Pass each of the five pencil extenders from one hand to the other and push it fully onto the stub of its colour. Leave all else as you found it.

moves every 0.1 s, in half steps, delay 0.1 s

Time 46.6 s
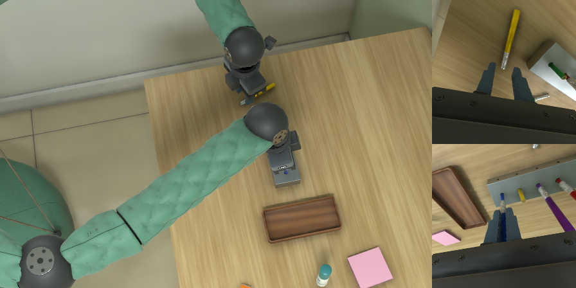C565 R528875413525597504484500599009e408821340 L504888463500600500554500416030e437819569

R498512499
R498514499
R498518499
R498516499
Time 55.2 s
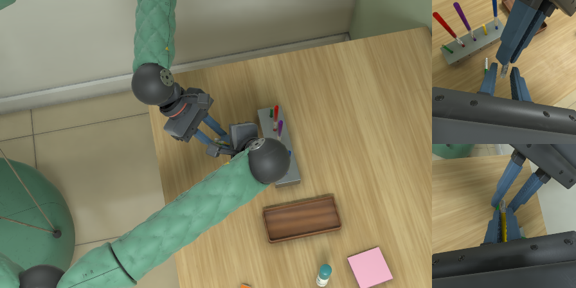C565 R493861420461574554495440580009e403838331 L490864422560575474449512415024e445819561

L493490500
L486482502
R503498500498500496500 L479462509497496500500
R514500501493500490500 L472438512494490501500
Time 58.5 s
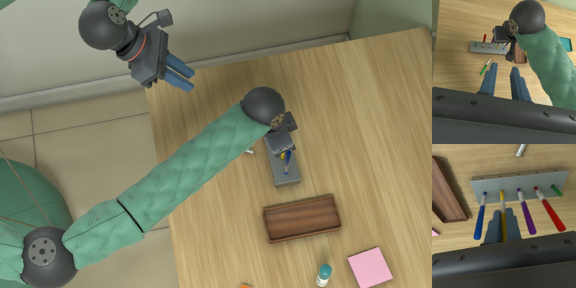C565 R526872423525597508467500594009e409819343 L477811430568572487497484401024e448804557

R497508500
R496508499
R496508499
R496510499
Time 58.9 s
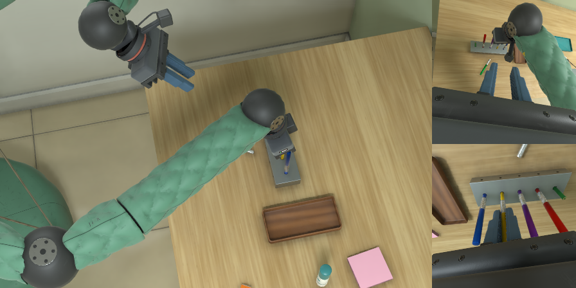C565 R526874423525597508467500594009e409820343 L477811430568572487497484401024e448804557

R497512500
R497510500
R497510500e501524523
R496514499
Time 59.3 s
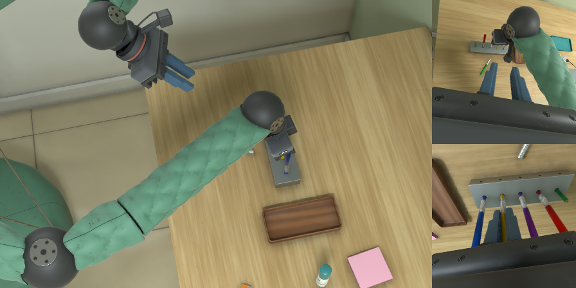C565 R526876423525596508467501594009e409822344 L477811430568572487497484401024e448804557

R498516499
R498518499
R497514500
R496518499
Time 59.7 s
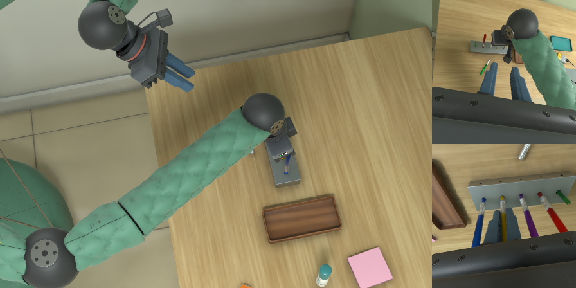C565 R526878423525597508467500594009e409823344 L477811430568572487497484401024e448804557

hold
hold
R498498499
hold
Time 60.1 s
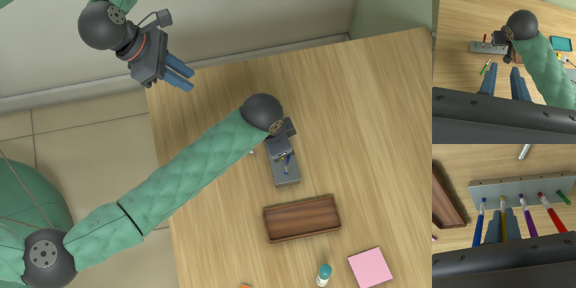C565 R526878423525596508467500594009e409823344 L477811430568572487497484401024e448805557

R497498500500500500500
hold
hold
hold
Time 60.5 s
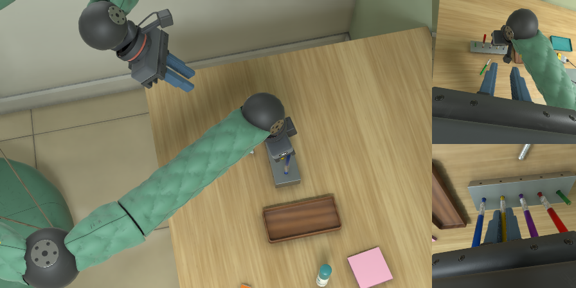C565 R526878423525597508467500594009e409823344 L477811430568572487497484401024e448805556

R496496499
hold
hold
R497498500500500500511
hold
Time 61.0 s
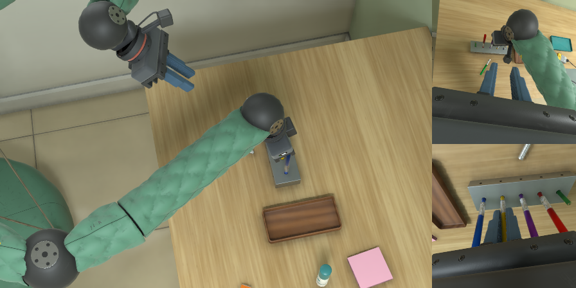C565 R526878423525596508467500594009e409823344 L477811430568572487497484401024e448804557

hold
hold
R497496498
hold
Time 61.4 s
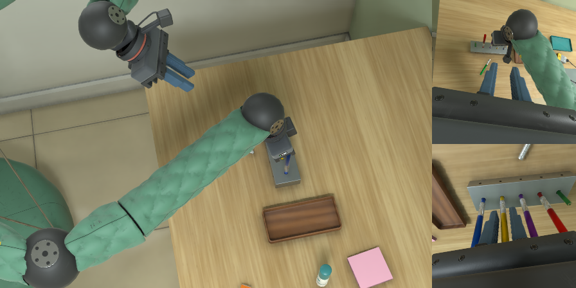C565 R526878423525597508467500594020e409823344 L477811430568572487497484401024e448804557

hold
hold
R494480498 L495472496
R488462496500500500510 L495448494
R480436493 L495426489
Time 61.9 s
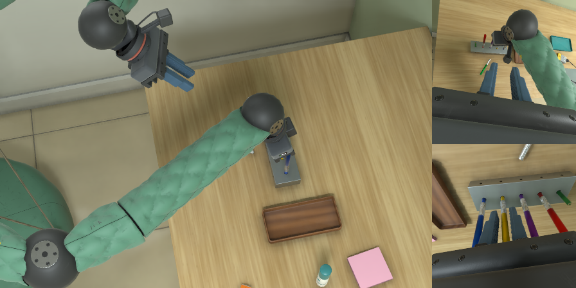C565 R526876422525597508467500594020e409821342 L477808429568572487497484401024e449803555

R474424491502502501500 L493424485
R473442493500508503500 L494446484
R468482499500516507500 L494484484
R466528505499526512500 L499530484
